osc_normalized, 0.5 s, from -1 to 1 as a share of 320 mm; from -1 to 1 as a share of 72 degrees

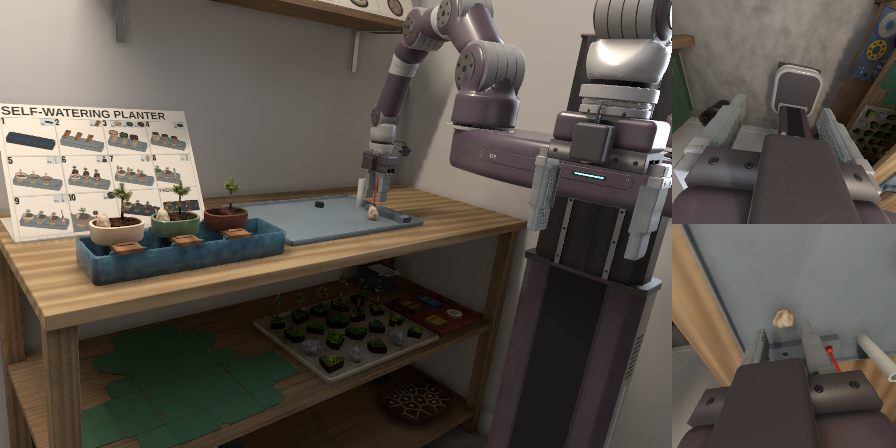R -106 -599 78, 0 0 -100, 0 -100 0, 43. L 376 167 252, 0 0 -100, 0 -100 0, 94. Base. Camera 928 373 380, -65 -71 -27, -75 65 10

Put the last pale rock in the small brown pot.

[0.002, 0.003, -0.038, 0.000, 0.000, 0.000, 0.08, 0.001, 0.000, 0.000, 0.000, 0.000, 0.000, -1.00, 0.000, 0.000, 0.000]
